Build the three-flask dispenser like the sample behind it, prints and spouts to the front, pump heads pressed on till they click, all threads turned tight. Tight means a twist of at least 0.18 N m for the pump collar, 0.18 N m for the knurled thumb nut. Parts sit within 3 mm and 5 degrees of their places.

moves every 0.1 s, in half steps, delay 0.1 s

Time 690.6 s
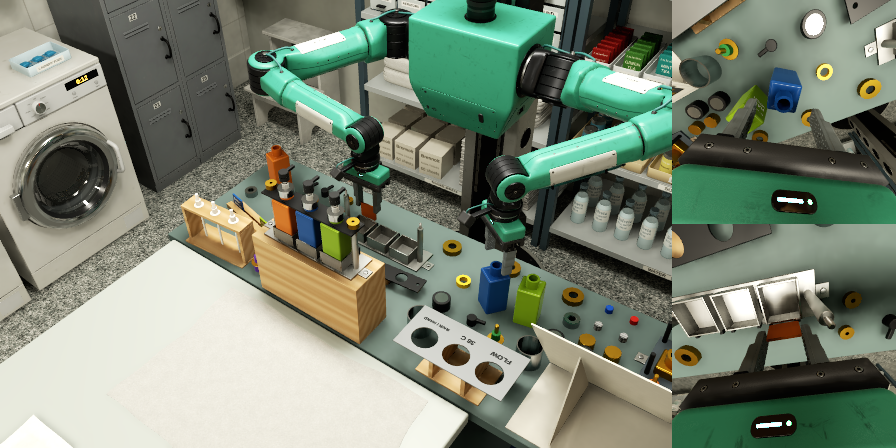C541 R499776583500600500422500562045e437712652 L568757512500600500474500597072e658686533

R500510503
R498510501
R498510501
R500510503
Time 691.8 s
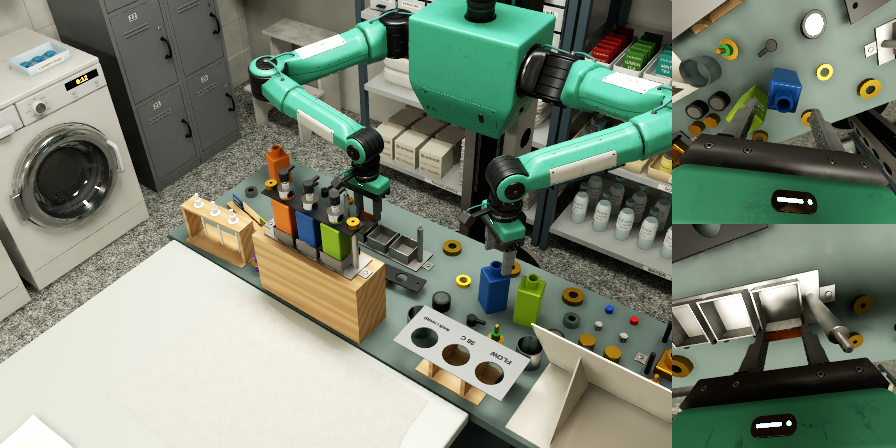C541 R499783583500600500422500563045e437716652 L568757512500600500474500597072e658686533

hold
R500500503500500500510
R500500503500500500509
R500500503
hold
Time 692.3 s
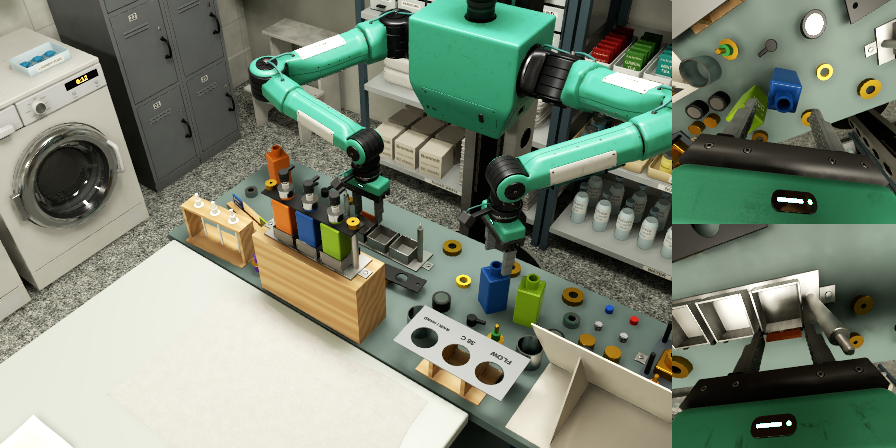C541 R499784583500600500422500563054e437717652 L568757512500600500474500597072e658686533

R500492503
R500480503
R500460503500500500506
R500434503
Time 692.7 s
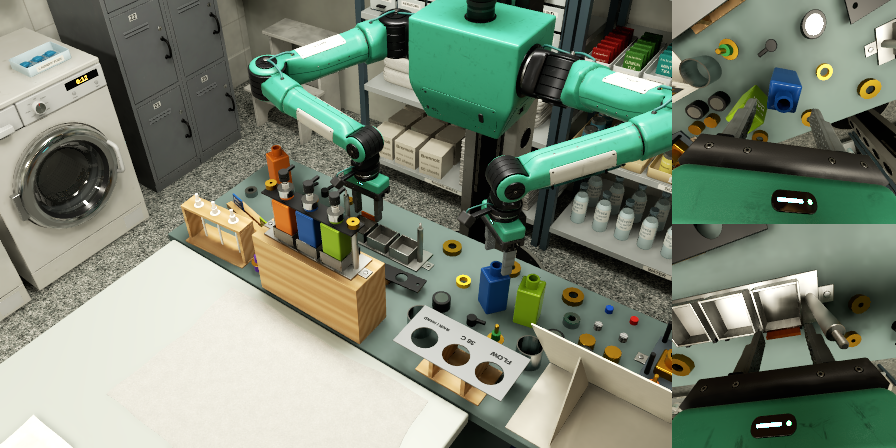C541 R499781583500600500422500563054e437716652 L568757512500600500474500597072e658686533

R500410503e498452504
R500390503e499438506
R478396510
R436424520500502500500
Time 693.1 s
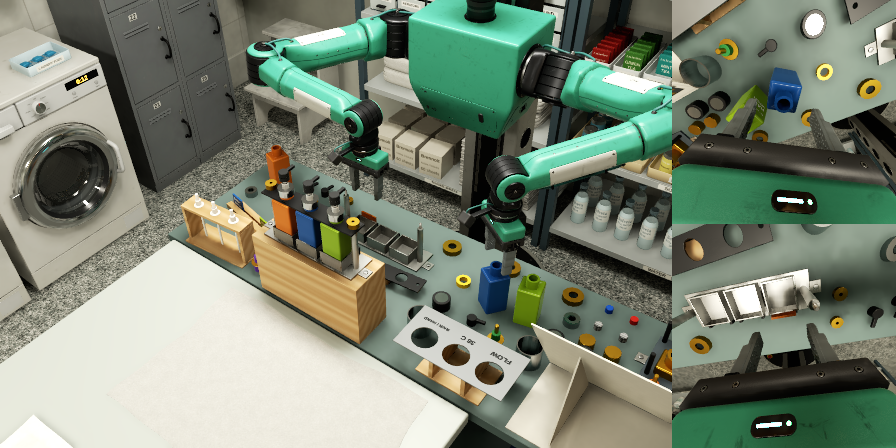C541 R498761583500600500422500563060e437706652 L568757512500600500474500597072e658686533

R400460531500506500500
R383494535500508500500
R380514535500508500500
R382522533500508500500
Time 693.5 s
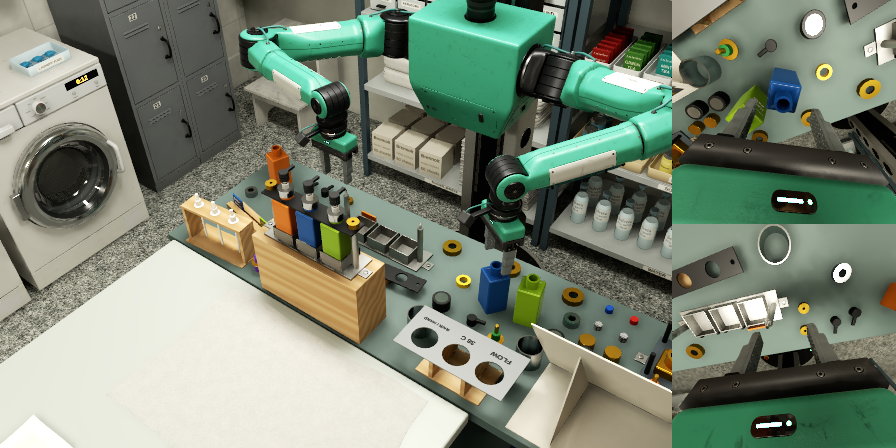C541 R474756590500600500425500567060e429703671 L568757512500600500474500597072e658686533

R385524534498508501500
R383526535500510503500e485512569
R383526535501510502500
R382522533500510500500
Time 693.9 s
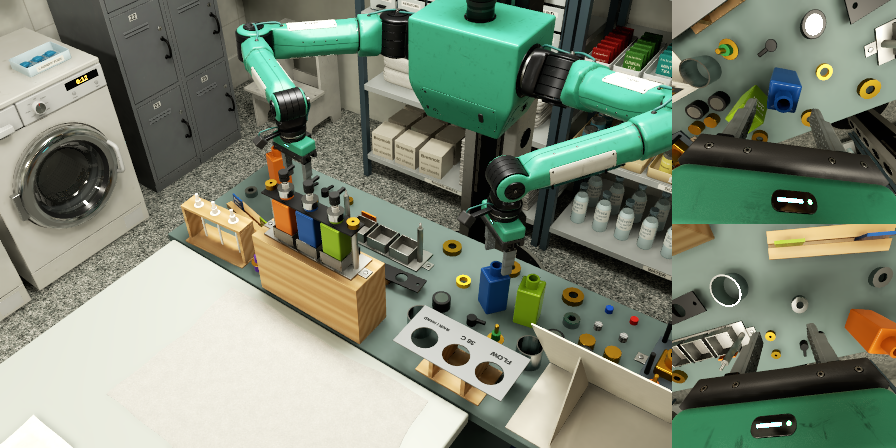C541 R452760596500600500429500571060e426706684 L568757512500600500474500597072e658686533

R383524535500510500500
R383524535498510501500
R386524533500508503500
R395524531501506502500
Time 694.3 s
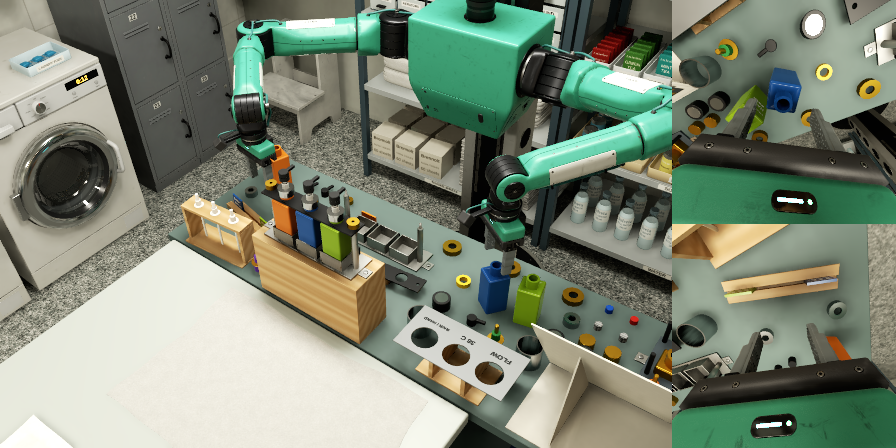C541 R427766603500600500435501576060e425709695 L568757512500600500474500597072e658686533

R415528525501504502500e500506510
R444538517498504501500
R470538509
R489532505
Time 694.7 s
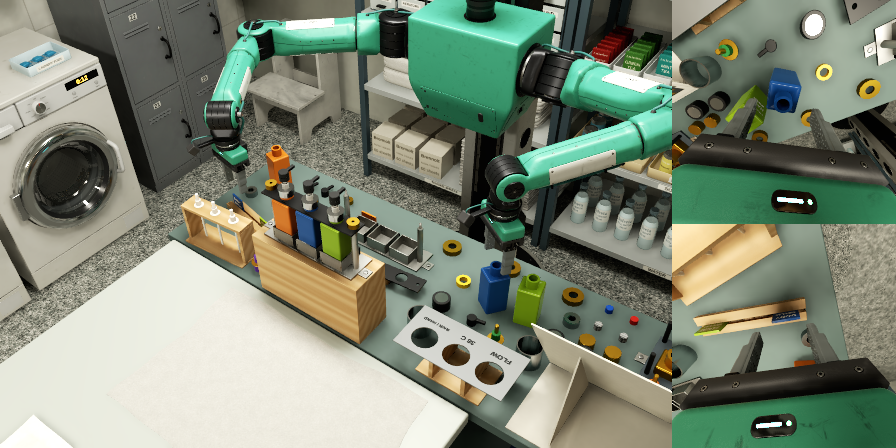C541 R410774608500600500437500578060e424712700 L568757512500600500474500597072e658686533

R498518501
hold
hold
hold
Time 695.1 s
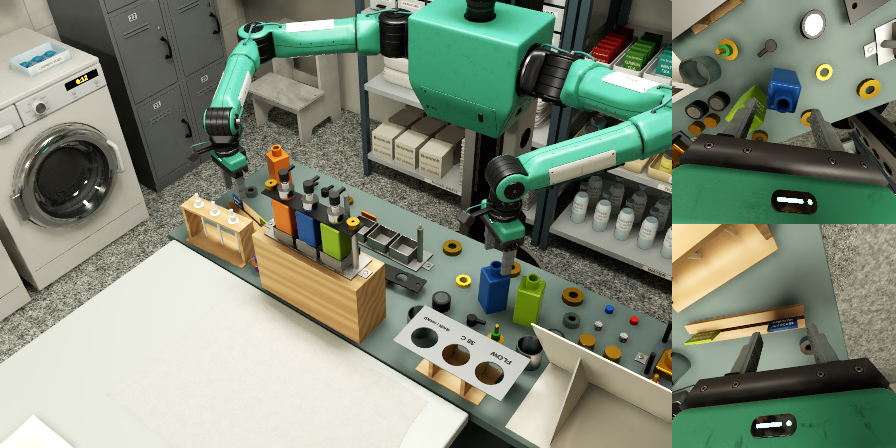C541 R410777608500600500437500578060e424713700 L568757512500600500474500597072e658686533

hold
R503510500
R504520499
R503526500503500500500
R501526502
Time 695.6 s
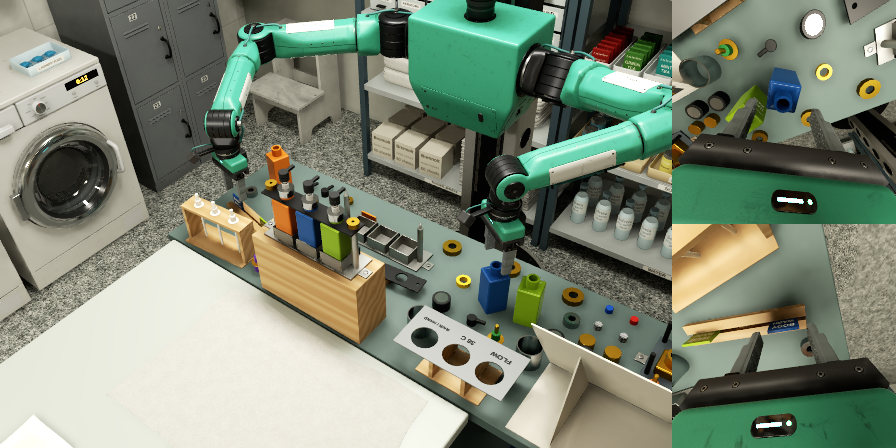C541 R410780607500600500437500578060e424715699 L568757512500600500474500597072e658686533

R501520502500500500500
R501510502
hold
hold
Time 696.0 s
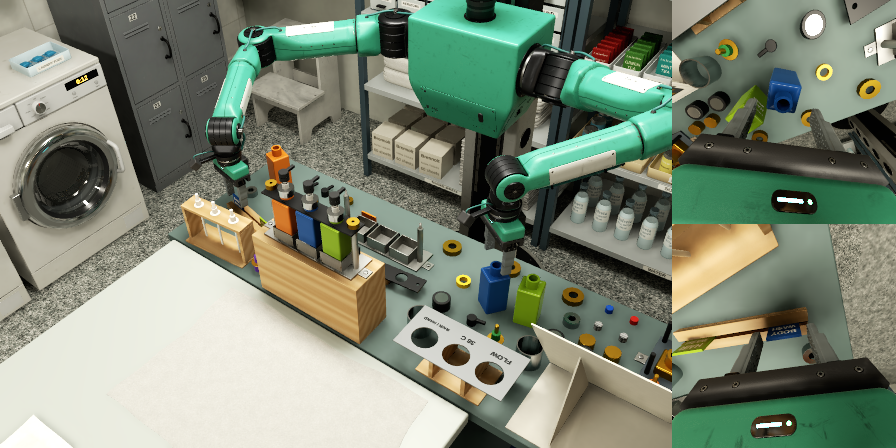C541 R410784607500600500437500578060e424716699 L568757512500600500474500597072e658686533

R501498502500500500482
hold
hold
hold
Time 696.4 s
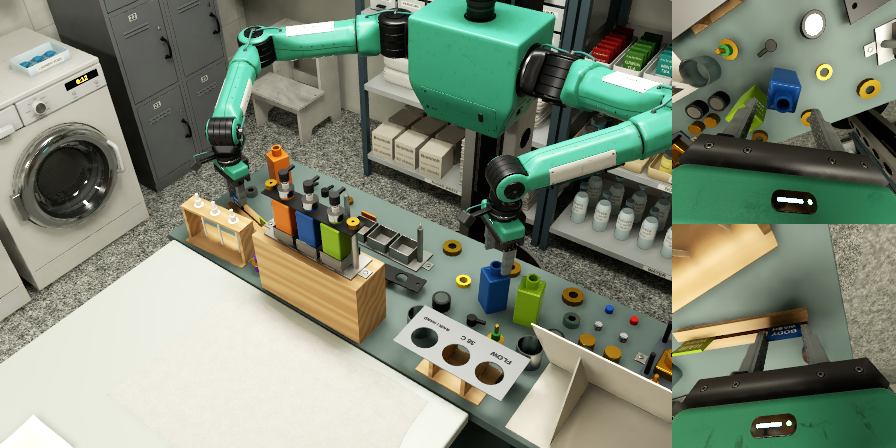C541 R410784607500600501437500578045e424716699 L568757512500600500474500597072e658686533

R501498502500500500495
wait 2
R501486502
R501470502
R501446502
R506426501498498501500
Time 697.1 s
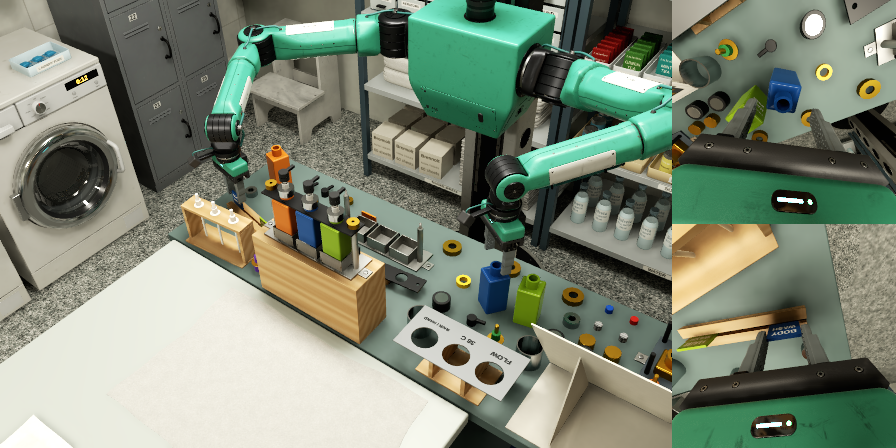C541 R410780607500600501437500578045e424715699 L568757512500600500474500597072e658686533

R519410496500492500500
R538404491500480500500e501464487
R568428479500456500500e502466474
R593458469500434500500
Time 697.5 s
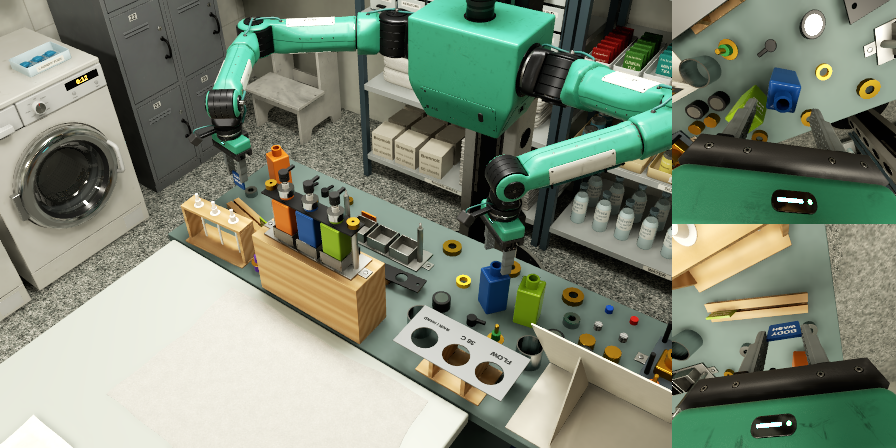C541 R416761606500600500429500570045e424709699 L568757512500600500474500597072e658686533

R598478469501424502500
R592484470500422500500
R584484473500422500500
R579484477500422500500
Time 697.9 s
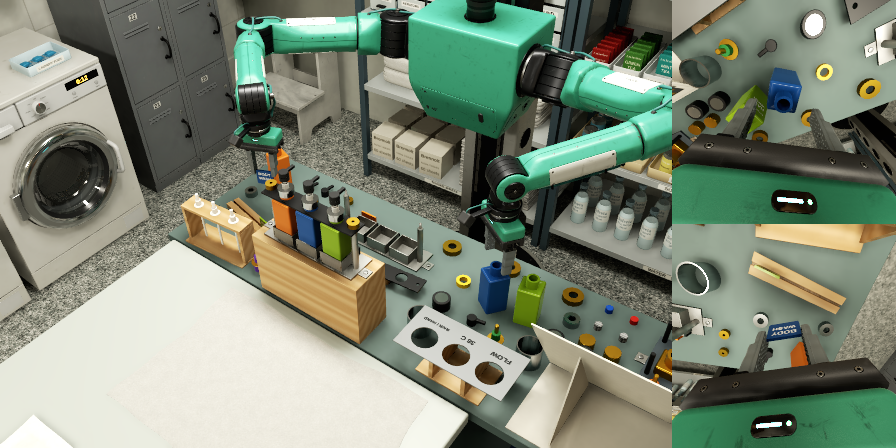C541 R435757599499600500402499522045e425706692 L568757512500600500474500597072e658686533

R573486479500422500500
R573486479499420498500
R570486478499422498500e507494458
R568486479500422500500e510490454
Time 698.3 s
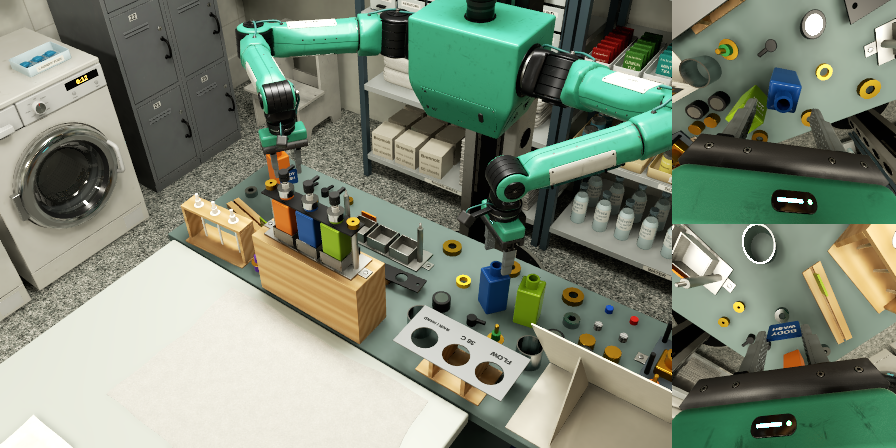C541 R453753593500600499409500458045e426704682 L568757512500600500474500597072e658686533

R567486480500422500500e511490453
R567486480500422500500
R567486480500422500500
R567488480500422500500
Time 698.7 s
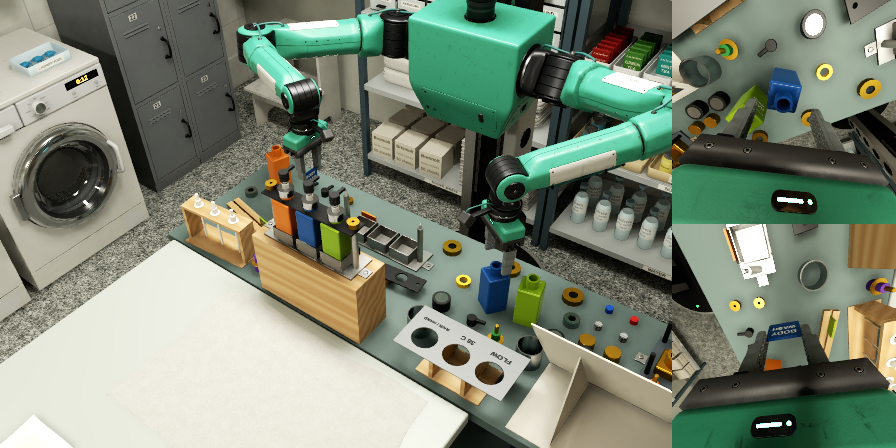C541 R465751589500600500441500419045e428703675 L568757512500600500474500597072e658686533

R568488479500422500500
R570488478499422498500
R573492479499420498500
R573498479500420500500
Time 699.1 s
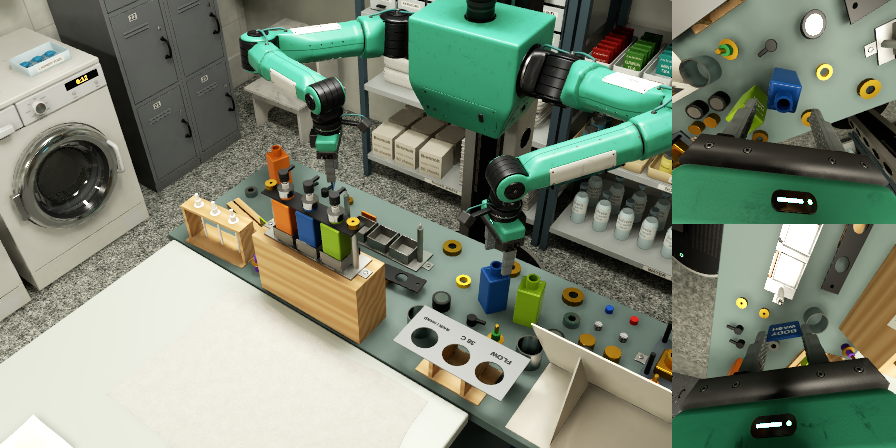C541 R480749583501600500496500400045e432703664 L568757512500600500474500597072e658686533

R579500477498420501500e530498438
R582504475498424501500
R588522473500426500500
R588544473499432498500
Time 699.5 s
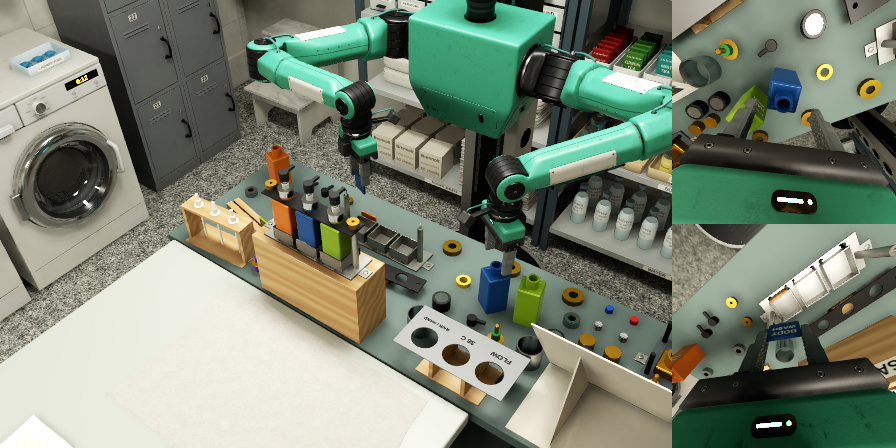C541 R497750578500600500551500414045e438703651 L568757512500600500474500597072e658686533

R579568477499446498500
R557580484499464498500
R531580493500482500500
R509568499498494501500
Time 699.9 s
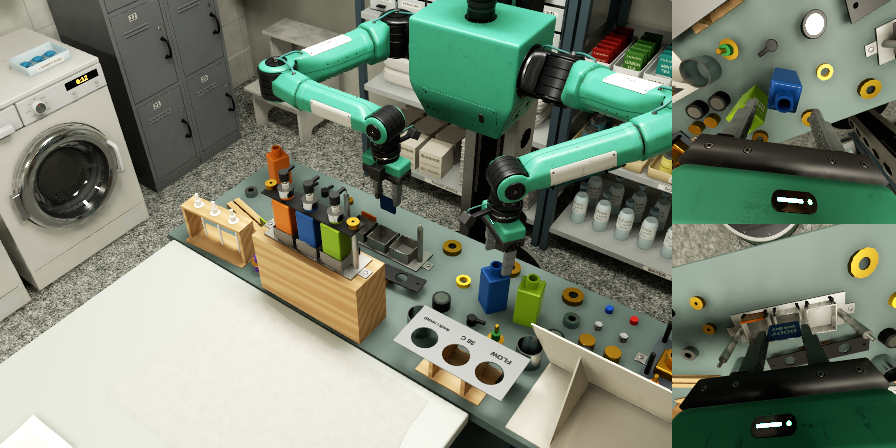C541 R512765573501600501578500437045e445710639 L568757512500600500474500597072e658686533

R500548503
R498528504
hold
R501502502
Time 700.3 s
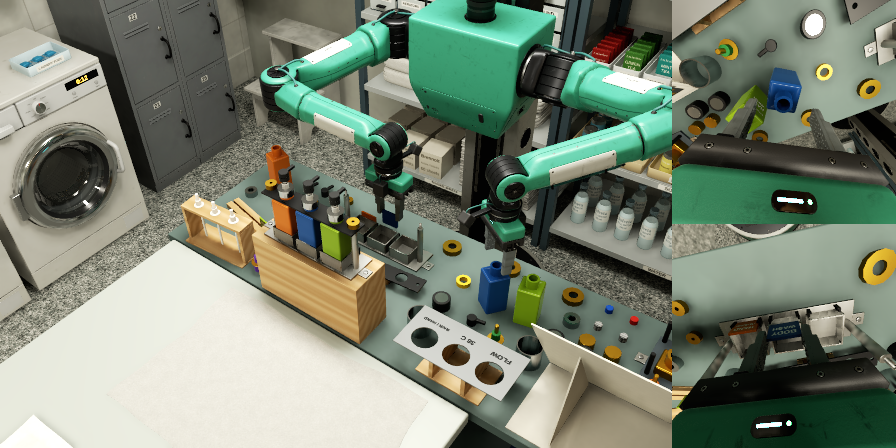C541 R512774573500600500579500438045e446716638 L568757512500600500474500597072e658686533

hold
R500498503
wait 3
R498496504
hold
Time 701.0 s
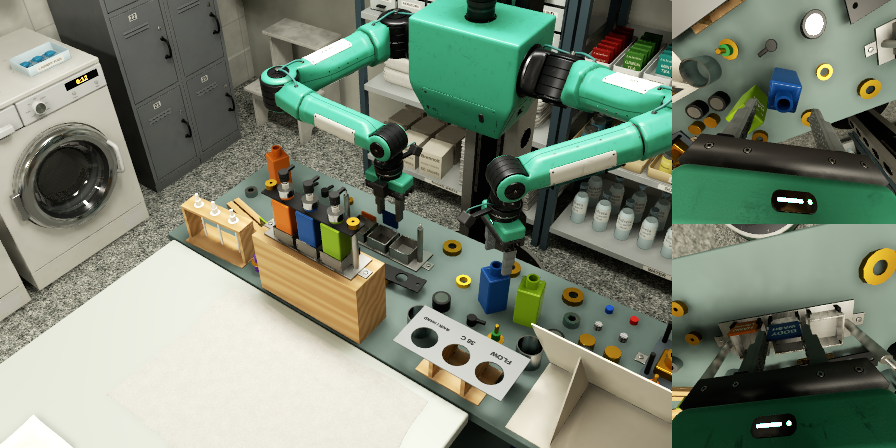C541 R512774573500600500578500438045e446716638 L568757512500600500474500597072e658686533

hold
hold
R500502503
R500506503
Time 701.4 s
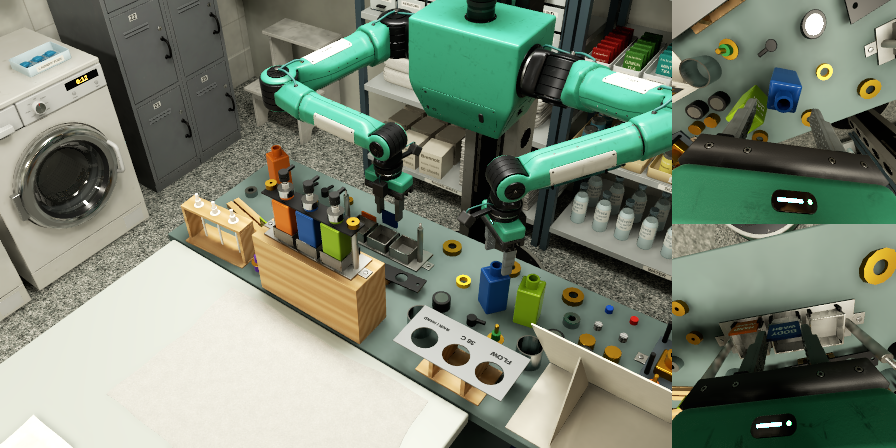C541 R512774573500600500578500438045e446716638 L568757512500600500474500597072e658686533

R500508503
R500508503
R500510503
R498510501
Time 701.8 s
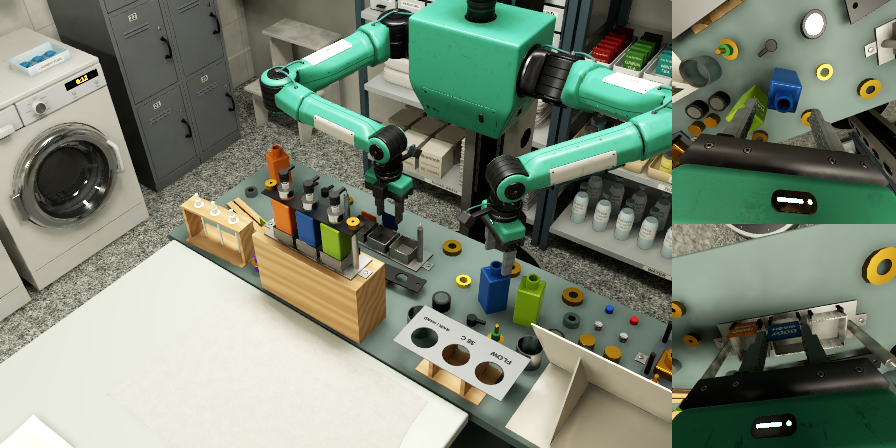C541 R512776573500600500578500438045e446717638 L568757512500600500474500597072e658686533

R498510501
R501510502
R500510503
R500510503
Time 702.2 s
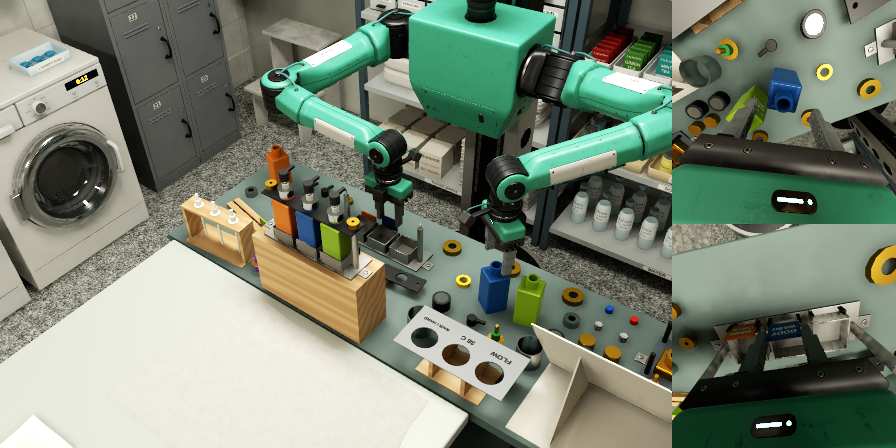C541 R512779572500600500578500438045e446719638 L568757512500600500474500597072e658686533

R500510503
R500510503
R500510503
R501510504
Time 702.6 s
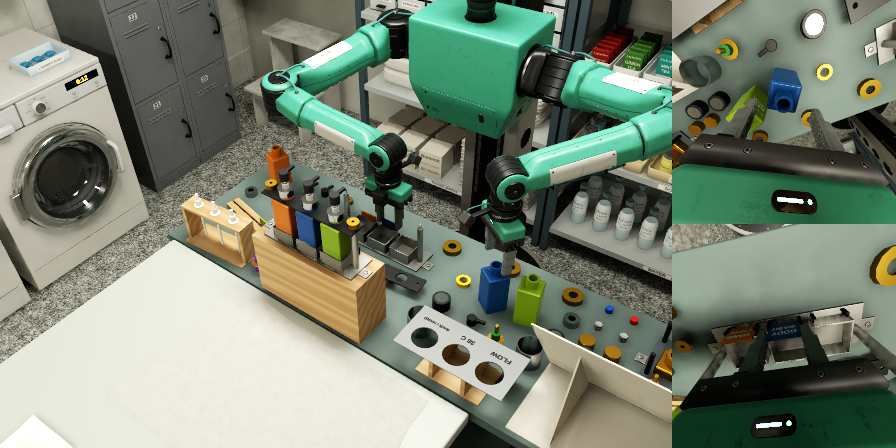C541 R512781572500600500578500438045e446720638 L568757512500600500474500597072e658686533

R501510504
R500506503
R500504503
hold
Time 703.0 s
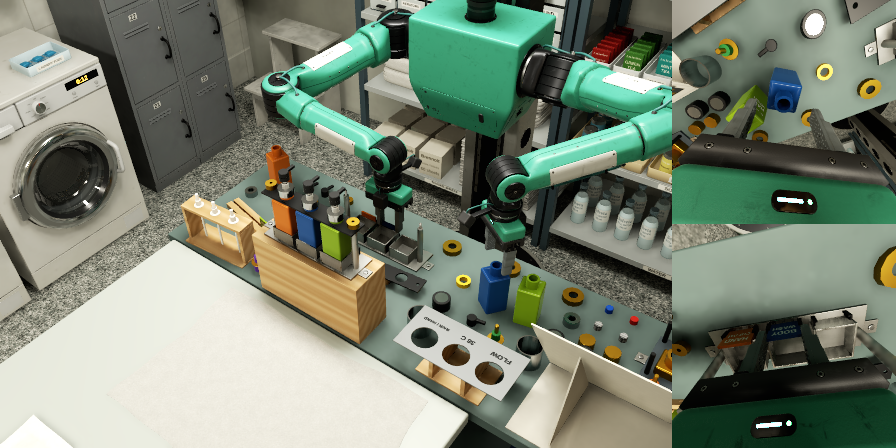C541 R512783572500600500578500438045e446721638 L568757512500600500474500597072e658686533

hold
R500498503
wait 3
R500498503500500500510
R500498503500500500509
hold
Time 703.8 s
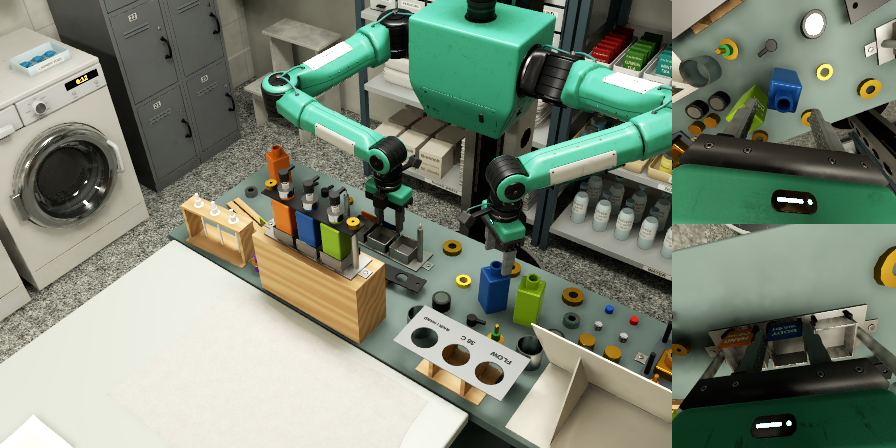C541 R512783572500600500578500438054e447721638 L568757512500600500474500597072e658686533

hold
R500496503
R500488503
R501472504500500500506
R500446503
